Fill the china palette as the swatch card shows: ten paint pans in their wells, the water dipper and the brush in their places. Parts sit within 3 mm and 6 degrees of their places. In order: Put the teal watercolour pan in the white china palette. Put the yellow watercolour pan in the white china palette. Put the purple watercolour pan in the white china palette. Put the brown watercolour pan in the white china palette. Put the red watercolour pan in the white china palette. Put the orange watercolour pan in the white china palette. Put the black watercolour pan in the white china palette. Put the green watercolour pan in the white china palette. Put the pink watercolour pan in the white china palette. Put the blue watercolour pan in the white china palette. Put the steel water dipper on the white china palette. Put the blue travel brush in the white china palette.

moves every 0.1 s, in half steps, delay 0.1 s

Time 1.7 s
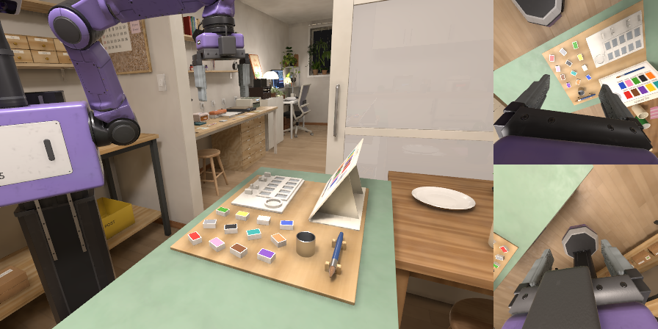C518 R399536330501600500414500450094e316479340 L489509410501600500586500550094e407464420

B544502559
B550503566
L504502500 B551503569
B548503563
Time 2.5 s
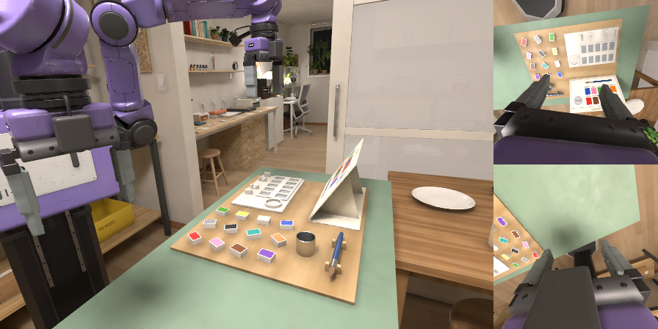C518 R451537326499600500433500426094e367480312 L513510430500600500567500574094e430464415

R490496501
hold
hold
hold
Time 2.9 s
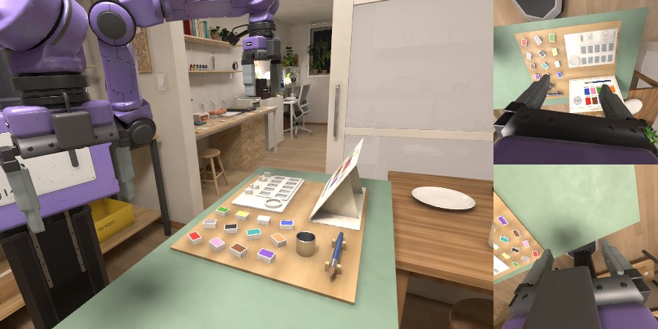C518 R449536326500600500432500426094e366479312 L512509430500600500568500574094e430464415

L501514490500504500497
L492526481500508500490
L486548463500512500500
L485566449500518500492e481508476
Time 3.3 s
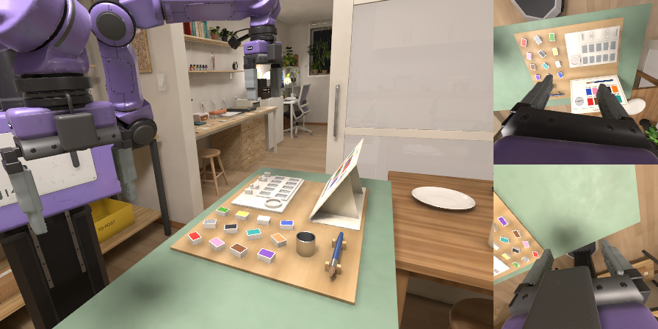C518 R449536326500600500432500426094e366479312 L511514427500600500570500571084e428464413

L485584437500522502500e479502490
L483594431500526502491e480494504
L481598430500526500500e485492512
L479600430500528500492e493494509
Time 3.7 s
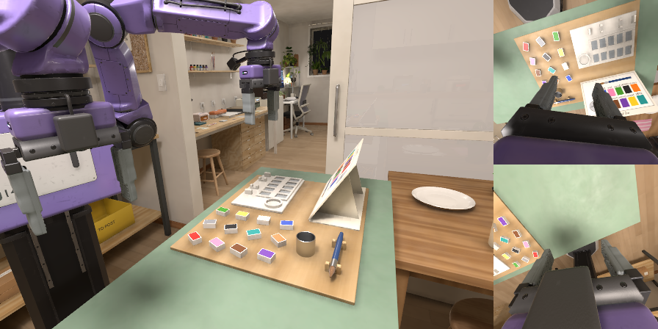C518 R449536326500600500432500426094e366479312 L508530415499600500580500560067e425464412

L481600430500526500500e503496508
L481602430500528500493e513500505
L483604431498526500500e521500506
L481606434498528500493e530506503
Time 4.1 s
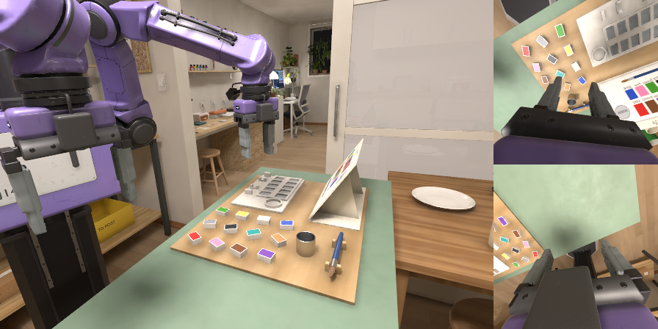C518 R449536326500600500432500426094e366480312 L504548402499600501589500546052e427464413

L481606438498526500500
L484608439500526498496e538518482
L486606447500524498500
L489598455500524498500
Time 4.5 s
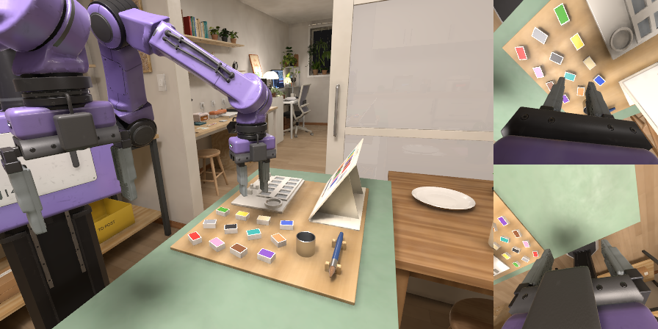C518 R449536326500600500432500426094e366479312 L501568392500600501595500531041e434467410

L493580471498520500500
L496560484498514500500
L497538494
hold
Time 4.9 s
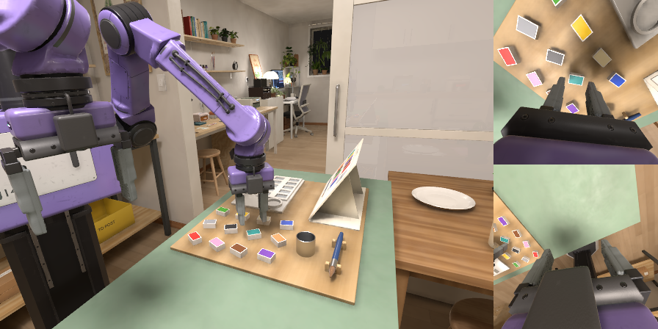C518 R449536326500600500432500426094e366479312 L500580388499600500598501521041e439471407

L498506500
hold
L500500500
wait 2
L502512500
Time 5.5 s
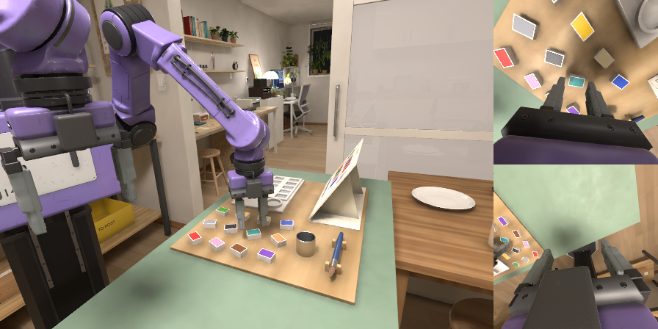C518 R449536326500600500432500426094e366479312 L500581388500600500598500521041e440471407

L504522500500502500500
L504528500
L502526500
L500520500
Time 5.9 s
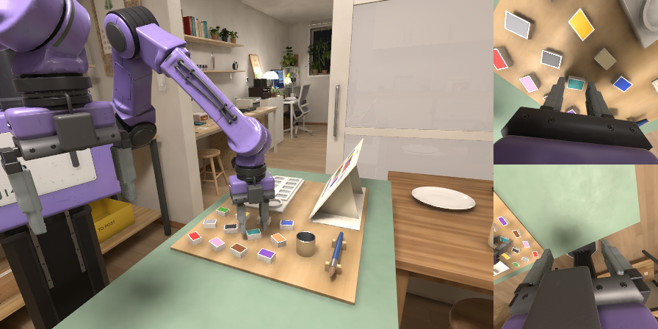C518 R449536326500600500432500426094e366479312 L501585387500600500598500520041e442473406

L498514500
hold
hold
hold
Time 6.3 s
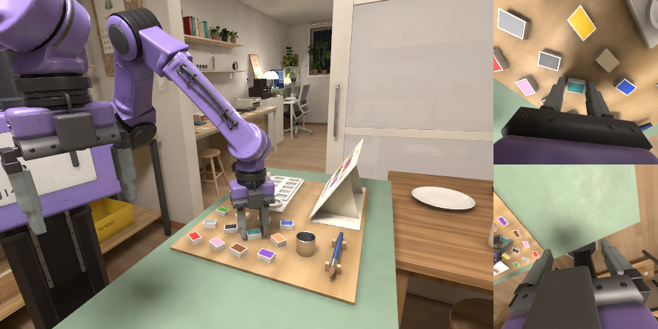C518 R449536326500600500432500426094e366479312 L501587387500600500598500520041e443473406

L500500500500500500493
hold
L500498500500500500493
hold
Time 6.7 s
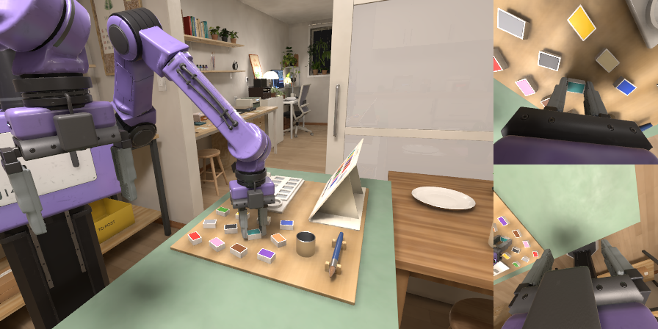C518 R449536326500600500432500426094e366479312 L501587387500600500598500520031e443474406

L500498500500500500493
L500500500
L500500500500500500493
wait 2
L500484502
L503468506500504500500
L513450525500510498500e482480520
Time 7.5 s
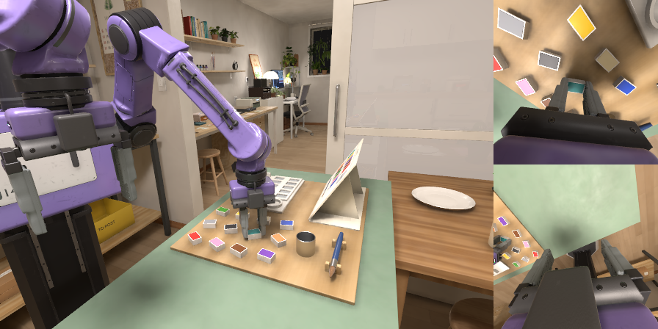C518 R449536326500600500432500426094e366479312 L501585388500600500598500520031e442472407

L521448550500516500500
L537458581500520500500
L545476602500524500500
L550492613502526500500
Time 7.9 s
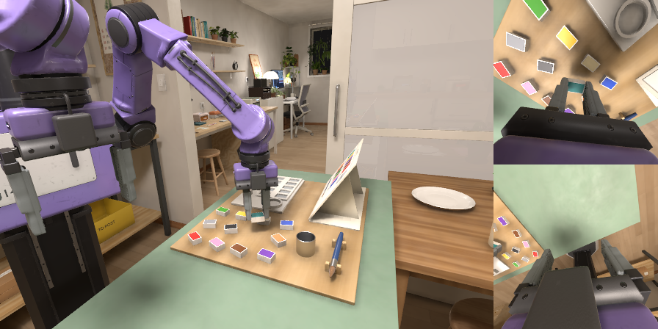C518 R449536326500600500432500426094e366480312 L505577397500600500599500510031e444468415

L552498617502526500500e542496560
L552500615502526500500e544500560
L552500615502526500500e543504562
L552500615500526500500e543506566
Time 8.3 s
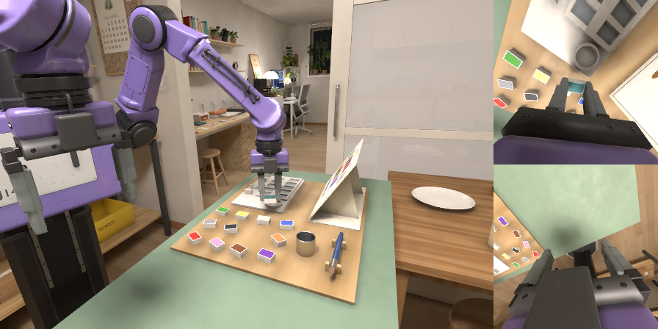C518 R449536326500600500432500426094e366479312 L515576417500600500600500494031e452468426

L552500617500526500500
L552500617500526498500
L552500615502526498500
L552498615502524498500
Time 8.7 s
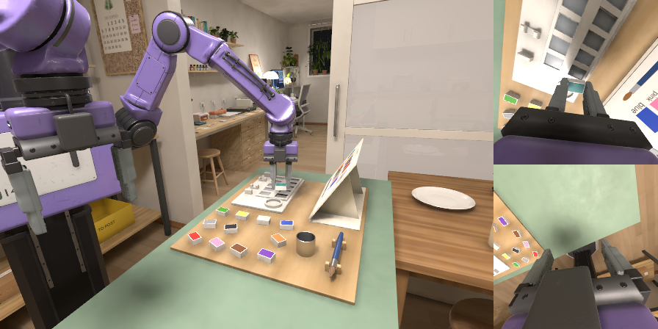C518 R449536326500600500432500426094e366479312 L525577438500600500598500478031e459470440

L552500613502524500500
L550504609500524500500
L544510598500522500500
L534518575500518498500
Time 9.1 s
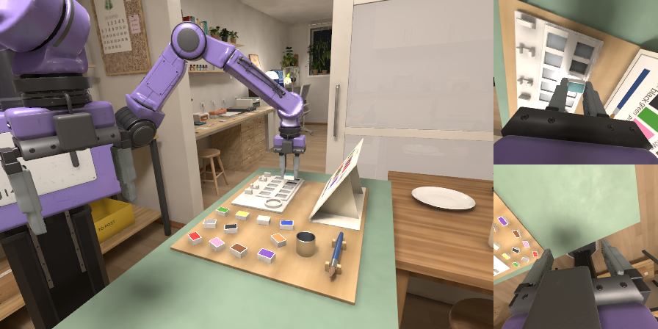C518 R449536326500600500432500426094e366479312 L534577458499600500593501463031e466476453

L523524550502514498500
L513522525
L505514510
hold
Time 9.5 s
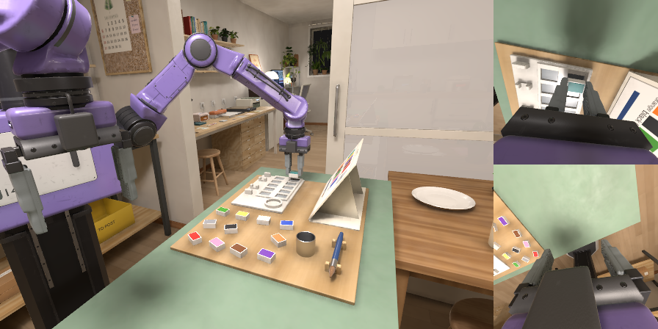C518 R449536326500600500432500426094e366479312 L538581467500600500590500456031e469480457

hold
hold
hold
hold
L498506498e503502492
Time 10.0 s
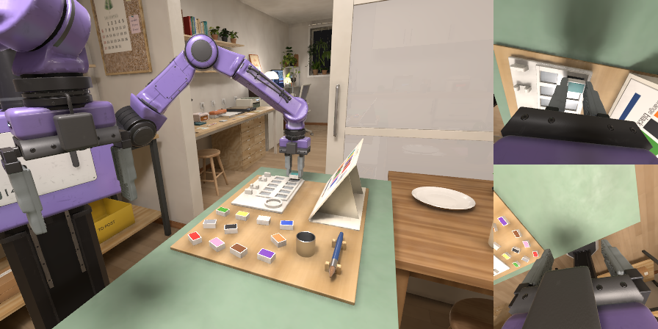C518 R449536326500600500432500426094e366479312 L538581467500600500590500456031e469480457

L496512496
L496516498
L498514500
L500510500
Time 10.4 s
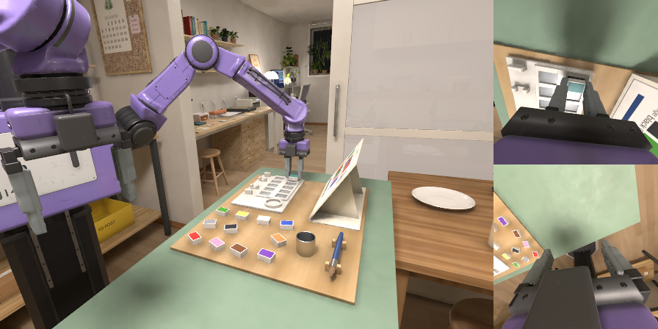C518 R449536326500600500432500426094e366479312 L538583466500600500590500456031e470480456

L500506500
L500504498
L498502498500500500510
L498500498500500500509
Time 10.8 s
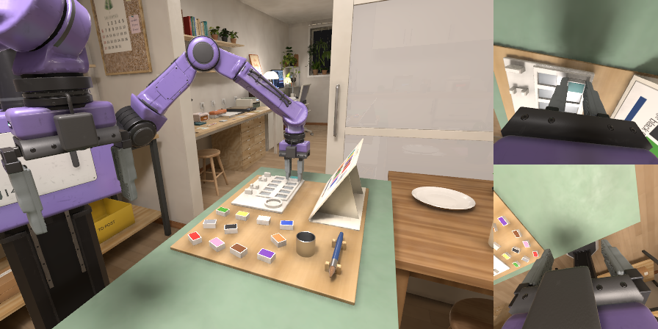C518 R449536326500600500432500426094e366479312 L538584466500600500590500456040e470481456

L500500500
hold
hold
hold
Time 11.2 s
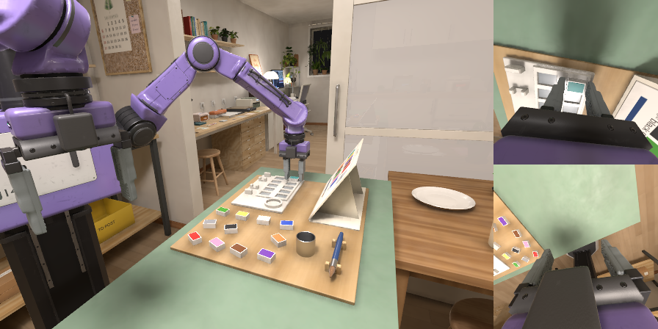C518 R449536326500600500432500426094e366479312 L538585466500600500590500456040e470481456

L498484496
L491468489
L472462467
L452468441
L435480414
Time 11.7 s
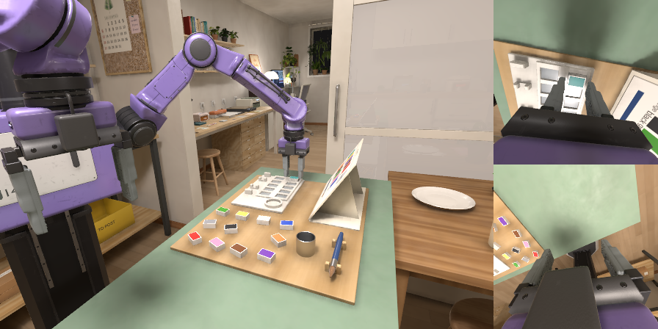C518 R449536326500600500432500426094e366479312 L535580463500600500590500456040e465476453

L425490401
L421496394
L419500394e450464443
L419500394e450470441
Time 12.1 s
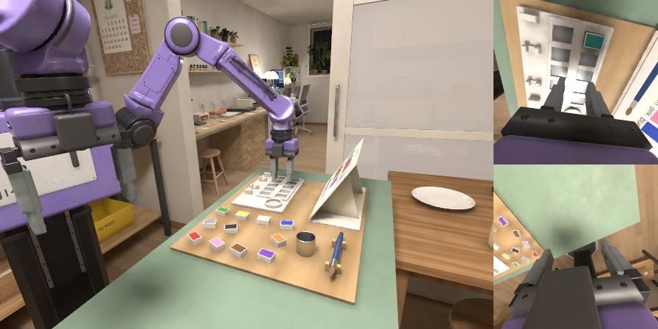C518 R449536326500600500432500426094e366479312 L522578446501600501590500456040e456468444

L419500394e450474443
L421500394e448478447
L421500394e448482449
L423504399e451486451
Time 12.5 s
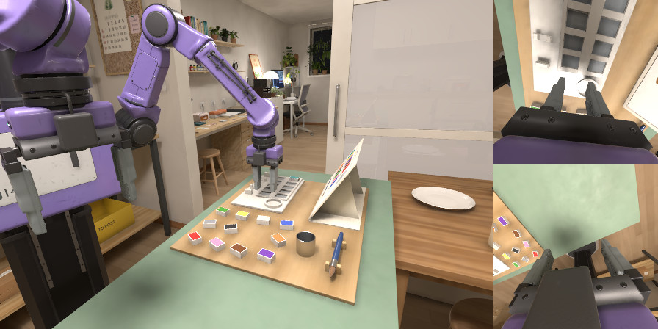C518 R449536326500600500432500426094e366480312 L507578427501600501590500456040e447464433

L430506407e457490456
L444514427e474498464
L462520448e489502475
L481520472e503504486
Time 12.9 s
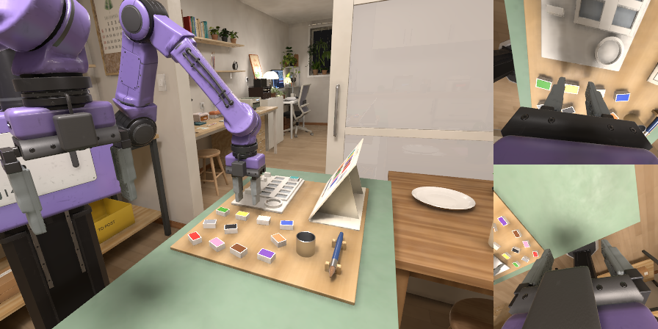C518 R449536326500600500432500426094e366479312 L495580412501600501590500456040e441463426

L493514487e506504495
Le504502500
hold
hold
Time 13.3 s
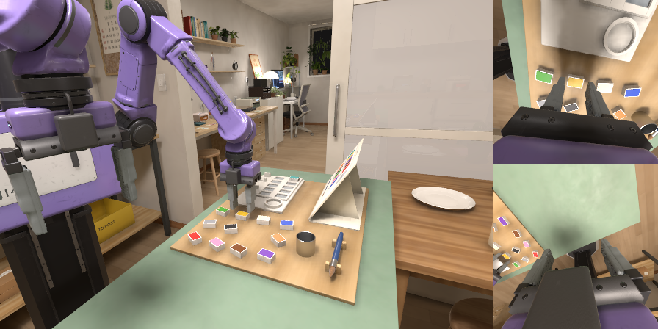C518 R449536326500600500432500426094e366480312 L494582410500600501590500456040e441463425

L500508500
L498518500498500500500
L498524500
L498522500
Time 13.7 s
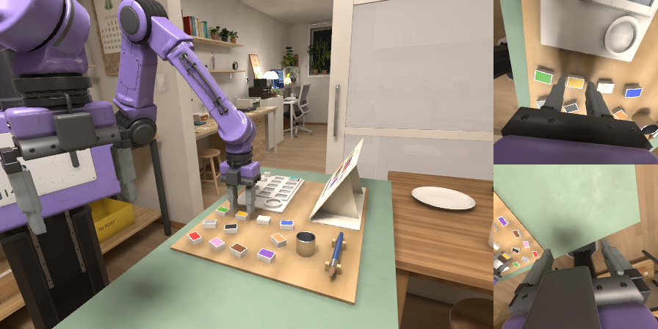C518 R449536326500600500432500426094e366480312 L494584410500600500590500456040e443464425

L500516500
L500510500
hold
hold
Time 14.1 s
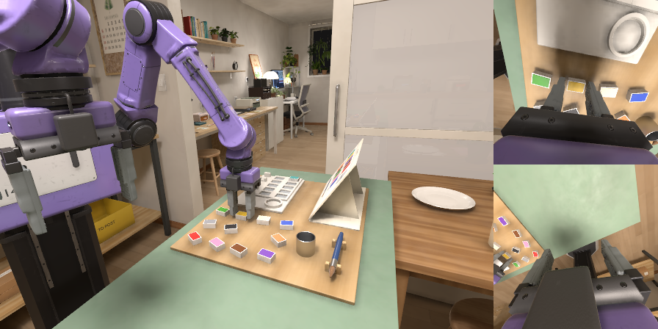C518 R449536326500600500432500426094e366480312 L493587410500600500590500456040e445465425

hold
L500500500500500500493
hold
L500500500500500500493
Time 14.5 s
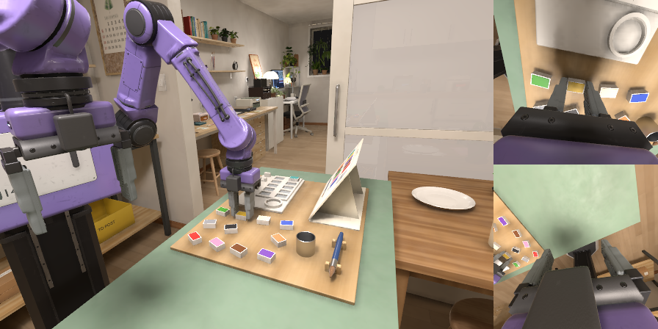C518 R449536326500600500432500426094e366480312 L494587410500600500590500456033e445465425

hold
L500500500500500500493
hold
L500500500500500500493
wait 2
L500484500
L503468506
L516450520
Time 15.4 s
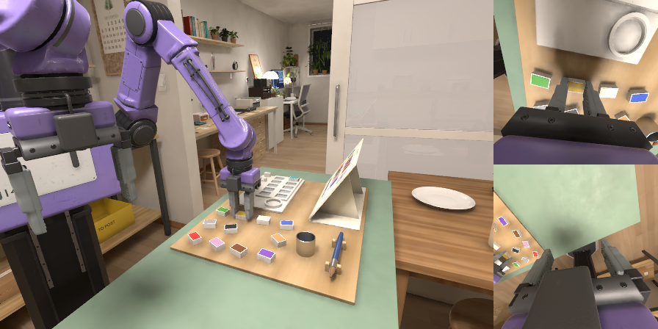C518 R449536326500600500432500426094e366480312 L494585410500600500590500456031e443464426

L530446541
L553456567e506494536
L567474586
L578490594
